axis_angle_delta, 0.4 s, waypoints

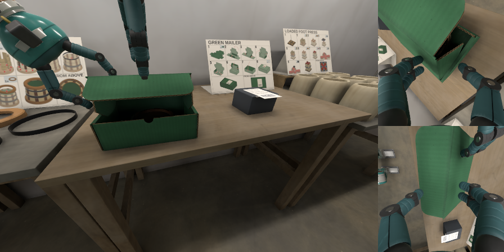R 480 -6 978, 25 3 -97, 97 7 25, 69, tips 0 -44 145, 12 42 147, -12 42 147. L 540 107 912, 17 -53 -83, -32 77 -56, 67, tips 0 42 146, 12 -42 147, -12 -42 147. Base. Head -15 31. Camera 190 -23 995, 83 -22 -52, -26 -97 0

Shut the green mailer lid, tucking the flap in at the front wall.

right position: 0.5 2.5 -3.0; rotation: -0.18 0.22 -0.96 5.2; gripper: 6.9; thumb: 0.0 0.0 0.0; index: 0.0 0.0 0.0; middle: 0.0 0.0 0.0
left position: 0.1 0.2 0.1; gripper: 6.7; thumb: 0.0 0.0 0.0; index: 0.0 0.0 0.0; middle: 0.0 0.0 0.0
base: 0.0 0.0 0.0
head: 0.1 0.0
